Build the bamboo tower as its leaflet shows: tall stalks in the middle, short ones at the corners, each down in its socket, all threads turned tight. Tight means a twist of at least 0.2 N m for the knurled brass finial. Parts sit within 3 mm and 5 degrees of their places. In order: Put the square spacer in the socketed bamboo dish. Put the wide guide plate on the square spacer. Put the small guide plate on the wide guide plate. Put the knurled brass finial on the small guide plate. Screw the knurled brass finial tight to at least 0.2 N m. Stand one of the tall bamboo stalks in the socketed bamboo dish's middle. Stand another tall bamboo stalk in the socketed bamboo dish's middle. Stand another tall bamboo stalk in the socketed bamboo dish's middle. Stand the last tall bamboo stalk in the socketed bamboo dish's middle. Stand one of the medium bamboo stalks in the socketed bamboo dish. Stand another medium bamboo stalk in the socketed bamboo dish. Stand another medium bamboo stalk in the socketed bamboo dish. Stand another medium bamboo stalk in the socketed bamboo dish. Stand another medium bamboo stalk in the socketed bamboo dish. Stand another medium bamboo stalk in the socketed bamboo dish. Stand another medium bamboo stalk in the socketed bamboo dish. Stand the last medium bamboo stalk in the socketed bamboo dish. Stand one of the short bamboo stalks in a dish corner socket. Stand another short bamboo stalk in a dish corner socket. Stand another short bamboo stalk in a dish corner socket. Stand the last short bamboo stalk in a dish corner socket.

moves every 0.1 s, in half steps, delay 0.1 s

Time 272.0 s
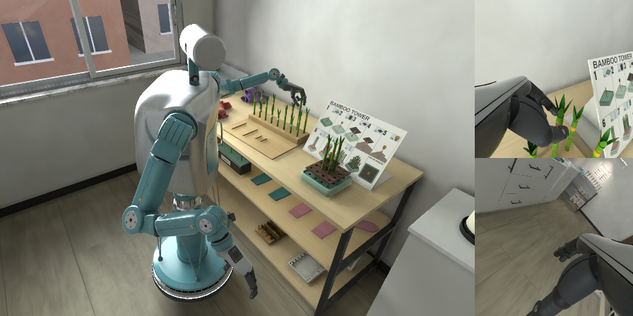C535 R509706382500600499573500431096t515488623i521606624m504606625e426683420 L593669628527571434408500462011t515471624i515434626m506457574e488656640

Lt500496500i500506500
Lt500496500i500505500
Li500506500
Lt500496500i501506500
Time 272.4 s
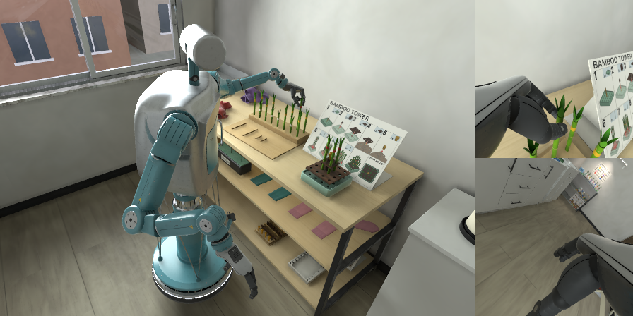C535 R509706382500600499573500431096t515488623i521606624m504606625e426683420 L593669628527571435408500462003t515467624i516441626m506457574e488656640

Lt500499500i501503499
Lt500494498i501506497m500500498
Lt501489496i502510495m500500497
L500498500m500500497
